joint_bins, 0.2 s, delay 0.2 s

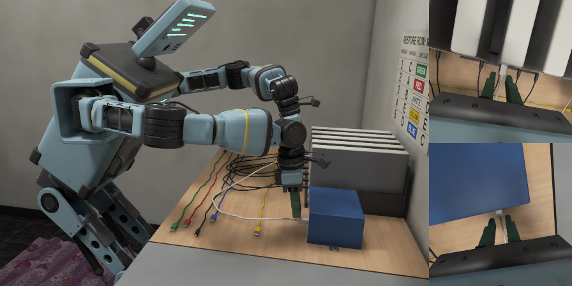R joints 126 36 -100 70 -90 75 -145, 670 -275 62, 17 0 -99, 0 -100 0, 22. L joints 134 9 -100 67 -92 77 -119, 664 32 141, 32 0 -95, 2 -100 0, 22. Torso joints 333. Base. Camera 684 -1249 509, -23 94 -27, 97 24 1

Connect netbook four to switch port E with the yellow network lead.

135 143 125 166 112 131 184 51 136 152 124 166 121 137 172 51 128 128 128 128
